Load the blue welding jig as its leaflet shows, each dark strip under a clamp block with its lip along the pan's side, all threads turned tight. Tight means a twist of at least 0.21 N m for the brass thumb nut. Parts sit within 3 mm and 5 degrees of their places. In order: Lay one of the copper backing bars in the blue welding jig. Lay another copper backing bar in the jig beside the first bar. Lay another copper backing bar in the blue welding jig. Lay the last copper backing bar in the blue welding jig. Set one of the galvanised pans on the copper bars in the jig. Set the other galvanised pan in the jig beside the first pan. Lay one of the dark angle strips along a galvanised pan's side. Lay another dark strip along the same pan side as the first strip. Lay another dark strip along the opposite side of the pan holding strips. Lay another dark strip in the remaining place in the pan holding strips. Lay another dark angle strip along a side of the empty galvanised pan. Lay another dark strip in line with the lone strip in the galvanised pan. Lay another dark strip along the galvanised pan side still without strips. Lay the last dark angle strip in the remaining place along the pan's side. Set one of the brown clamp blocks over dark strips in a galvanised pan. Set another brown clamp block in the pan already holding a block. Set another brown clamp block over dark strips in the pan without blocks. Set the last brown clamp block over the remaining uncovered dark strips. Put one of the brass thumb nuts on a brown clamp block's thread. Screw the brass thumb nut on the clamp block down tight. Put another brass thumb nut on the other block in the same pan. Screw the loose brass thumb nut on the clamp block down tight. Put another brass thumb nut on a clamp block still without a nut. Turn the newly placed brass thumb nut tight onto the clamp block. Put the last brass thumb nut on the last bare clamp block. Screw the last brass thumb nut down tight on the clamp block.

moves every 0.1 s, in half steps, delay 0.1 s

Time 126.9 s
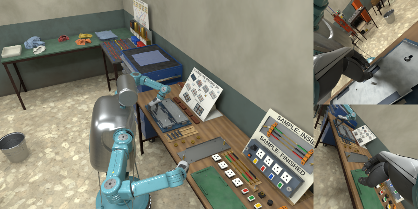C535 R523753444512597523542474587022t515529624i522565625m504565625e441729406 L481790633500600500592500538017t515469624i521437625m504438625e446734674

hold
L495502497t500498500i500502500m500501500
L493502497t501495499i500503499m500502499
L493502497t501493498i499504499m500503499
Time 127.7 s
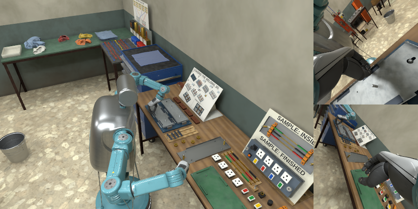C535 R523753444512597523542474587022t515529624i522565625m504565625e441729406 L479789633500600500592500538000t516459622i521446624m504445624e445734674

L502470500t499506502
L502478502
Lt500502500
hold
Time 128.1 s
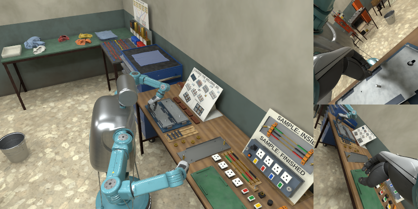C535 R523753444512597523542474587022t515529624i522565625m504565625e441729406 L480785633500600500592500538007t515465624i521442625m504442625e445733674

hold
L508488488500484500500t500501500i500498500m500498500
L518478477500466500500
L536476459500438500500
L549484443500414500500e502490500
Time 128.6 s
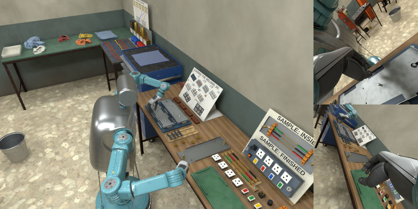C535 R523753444512597523542474587022t515529624i522565625m504565625e441729406 L482782629500600500585500553010t515465624i521440625m504441625e446733674

L558488433500400500500e500490500
L559488431500394500500e489494504
L559488431498392498500e488496502
L559490431498394498500e492494501
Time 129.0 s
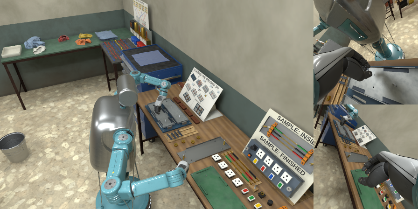C535 R523753444512597523542474587022t515529624i522565625m504565625e441729406 L494779616499600501528499596010t515465624i521440625m504441625e445731674

L556494434498400498500
L552496436500406498500
L549498441500412498500
L545500446499418496500
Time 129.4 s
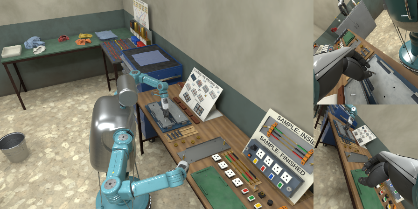C535 R523753444512597523542474587022t515529624i522565625m504565625e441729406 L506778602499600502459498591010t515466624i521440625m504441625e448730673

L544504446499420496500
L545506446500418498500
L549508443500416498500
L553512440499410496500
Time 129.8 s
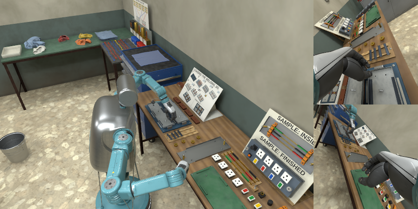C535 R523753444512597523542474587022t515529624i522565625m504565625e441729406 L516779591498600501415498552010t515466624i521440625m504441625e464729666

L558514433499402496500
L558520433502398498500e629508375
L554530436502406498500e609514364
L540538451502426498500
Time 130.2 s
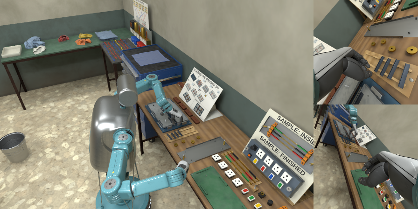C535 R523753444512597523542474587022t515529624i522565625m504565625e441729406 L527783578498600500401498486010t515466624i521440625m504441625e489731643

L520542474502460498500
L507536493502486498500
L502520500
hold
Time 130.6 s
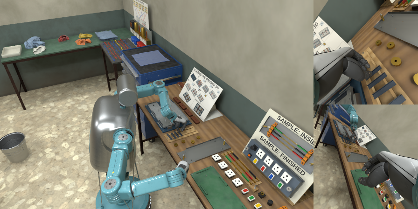C535 R523753445512597523542474587022t515529624i522565625m504565625e441729406 L531790573499600500408499461010t515466624i521440625m504441625e493735635

hold
hold
L500508502
L502514502
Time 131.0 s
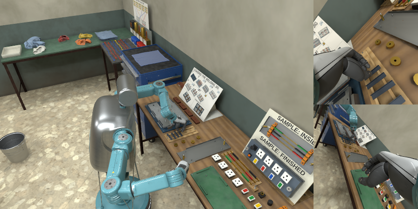C535 R523753444512597523542474587022t515529624i522565625m504565625e441729406 L531791573500600500408500461010t515466624i521440625m504441625e493736635

L502518500
L500514500
L500508500
hold
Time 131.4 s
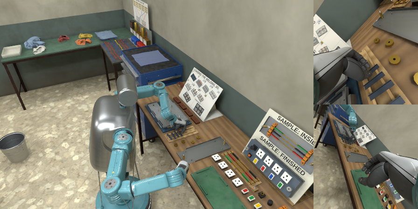C535 R523753444512597523542474587022t515529624i522565625m504565625e441729406 L532794573500600500408500461010t515465624i521440625m504441625e493737635

hold
Lt500498500i500502500m500503500
Lt500496500i500504500m500505500
Li500505500m500505500
Lt500496500i500505500m500506500
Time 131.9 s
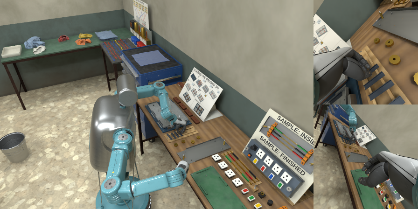C535 R523753444512597523542474587022t515529624i522565625m504565625e441729406 L532794573500600500408500461004t515463624i521444625m504445626e493737635

Lt500496500i500505500m500505500
Li500505500m500500499
Li501500500
Lt501496498i500504498m500504498
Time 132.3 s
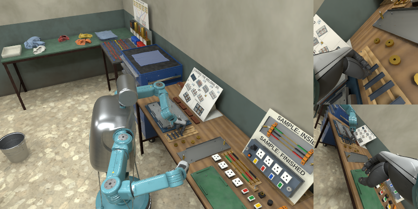C535 R523753444512597523542474587022t515529624i522565625m504565625e441729406 L532794573500600500408500461000t515461625i521446626m504446625e493737635

Lt501491497i499507497m500507498
Lt502487495i499509496m500507498
hold
hold
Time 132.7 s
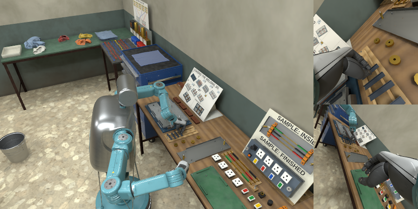C535 R523753444512597523542474587022t515529624i522565625m504565625e441729406 L532794573500600500408500461000t515462624i521449625m503449625e493737635

Li500506498m501504499
hold
L498500500
L498480500
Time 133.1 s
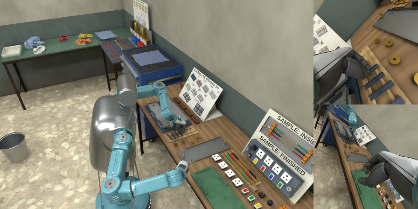C535 R523753444512597523542474587022t515529624i522565625m504565625e441729406 L532794573500600500408500461000t515461624i522449625m504448626e493737635

L499458508
L499442539502500498500e484462535
L495442576503500495500e462458565
L492454607503500493500e438470590
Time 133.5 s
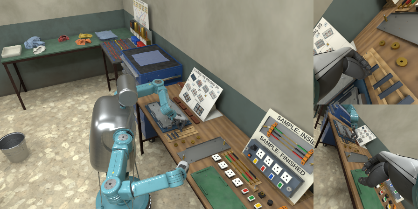C535 R523753444512597523542474587022t515529624i522565625m504565625e441729406 L531783581502600501408502461000t515461624i522449625m504448626e489731642

L490472621503500493500e420484601
L491484627503500493500e409494595
L492490629505500493500e398500591
L490494630505500493500e390504580
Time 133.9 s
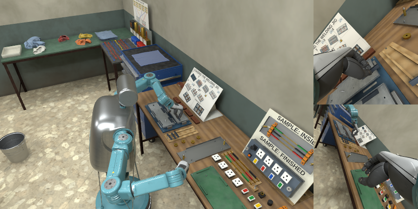C535 R523753444512597523542474587022t515529624i522565625m504565625e441729406 L529779607507600503408508461000t515461624i522449625m504448626e470729662

L490500630503498491500e386508566
L492508629503498491500e383510554
L491518627505500493500e389512541
L491522623505500493500e396512530
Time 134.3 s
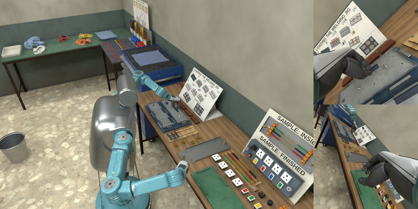C535 R523753444512597523542474587022t515529624i522565625m504565625e441729406 L527780635512599506409514461000t515461624i522449625m504448626e446731674

L493522613503500493500
L495528578
L496534537502500498500
L500524512
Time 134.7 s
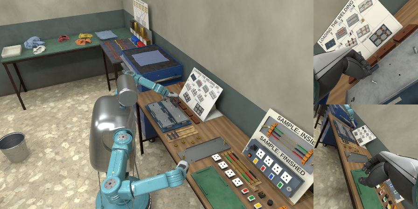C535 R523753444512597523542474587022t515529624i522565625m504565625e441729406 L526786652515599507409517462000t515461624i522449625m504448626e434733676

L500508502
hold
hold
hold
L502510502500498500500
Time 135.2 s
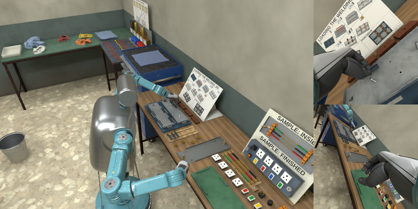C535 R523753444512597523542474587022t515529624i522565625m504565625e441729406 L526787652516598508409517461000t515461624i522449625m504448626e434733676

L503520504500496500500
L503518504500496500500
hold
hold
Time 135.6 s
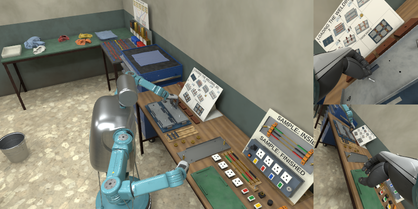C535 R523753444512597523542474587022t515529624i522565625m504565625e441729406 L527790652516598508410518460000t515462624i522449625m504449626e435734676

hold
Lt501493498i499503499m500502499
L500502500t500499500i500500501m500501500
Lt500501500i500499500m500499500
Lt500502500i500499499m500498500
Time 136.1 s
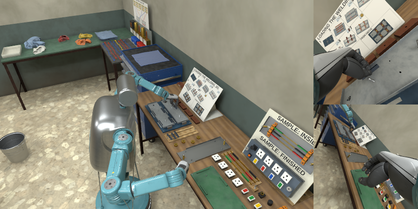C535 R523753444512597523542474587022t515529624i522565625m504565625e441729406 L527790652516598508410518459000t515462625i521448626m504448626e435734676

Lt500503500i500497500m500497500
Lt500504500i500497500m500496500
Lt500509500i500491500m500488500
Lt500511500i500490500m500486500
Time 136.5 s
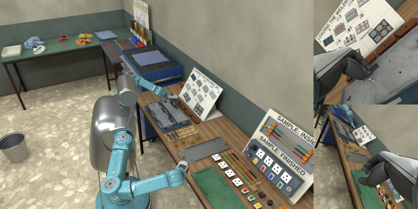C535 R523753444512597523542474587022t515529624i522565625m504565625e441729406 L527790652516598508410518459002t515463624i521446625m504447625e435734676

Lt500512500i500489500m500486501
Lt499514501i500489501m500487502
L498502502498502502500t499515502i500489502m500489503
L498500500497504505500t498514502m500492503
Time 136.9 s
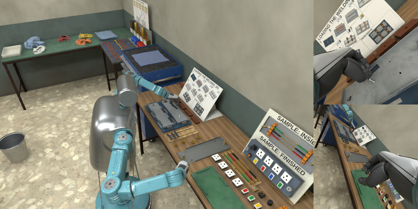C535 R523753444512597523542474587022t515529624i522565625m504565625e441729406 L527789652516598508410518460014t516467622i521440623m504435624e435733676

L500496502495504509500t498513502i500491502m500501501
L507492505494502513500i500491503m500506500
L509492507493502517500t497510502i500501501m500507500
L509496507493500517500t497507502i500506500
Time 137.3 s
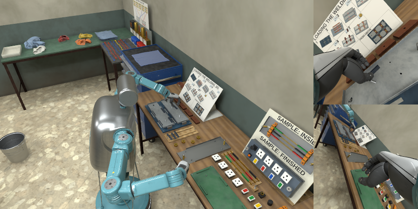C535 R523753444512597523542474587022t515529624i522565625m504565625e441729406 L528788652508600504408509461028t516475624i521430626m504434626e437733676

L509504505494500513500t497503501m500502500
L505510503t498500500
L500512502t500495500
L500512502t501491500
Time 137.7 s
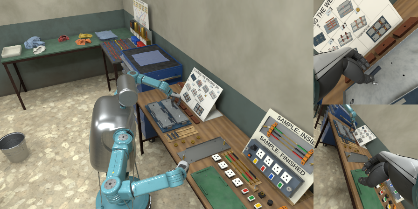C535 R523753444512597523542474587022t515529624i522565625m504565625e441729406 L529789653500600500408500461027t513479625i521437626m504437626e440732675

L502510500t502491499
Lt501494499
Lt501495499
hold
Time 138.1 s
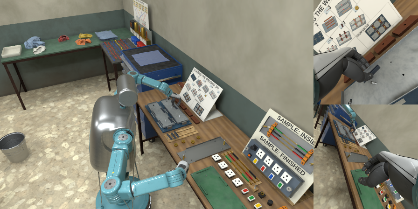C535 R523753444512597523542474587022t515529624i522565625m504565625e441729406 L529790653500600500408500461018t515470625i521437626m504437626e440733675

hold
L502502502t500494500i500505500m500505500
L505502503t501496499i500503499m500502499
L507502503t501491497i500506498m500504498
L507502503t501488496i500508497m500505498
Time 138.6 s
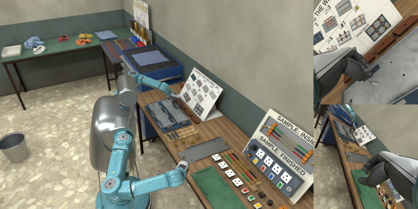C535 R523753444512597523542474587022t515529624i522565625m504565625e441729406 L529790654500600500408500461011t515466624i521441625m504440625e440733675

L506500501m500504499
L504498501
L502494502t500497500i500502500
L500488500t501496499
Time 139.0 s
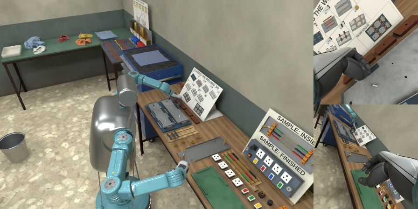C535 R523753444512597523542474587022t515529624i522565625m504565625e441729406 L530790654500600500408500461000t516459622i521446623m504444624e441733675

L498476500t501494498i500503499m500501500
L498470498t500496499
L498478498t499508503i500495502m500498502
hold
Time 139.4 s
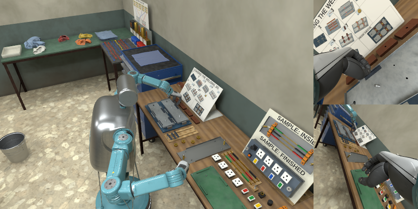C535 R523753444512597523542474587022t515529624i522565625m504565625e441729406 L530785654501600500408501461000t516456622i521446624m504445624e440732675

hold
hold
L499488484t500503500i500498500m500498500
L498476462
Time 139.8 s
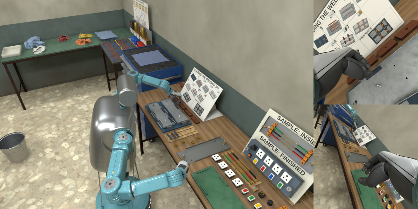C535 R523753444512597523542474587022t515529624i522565625m504565625e441729406 L530785654500600500408500461006t515464624i521442625m504443626e441732675

L497474425i500499500e533484492
L494480393
L493482373
L492486368500500502500
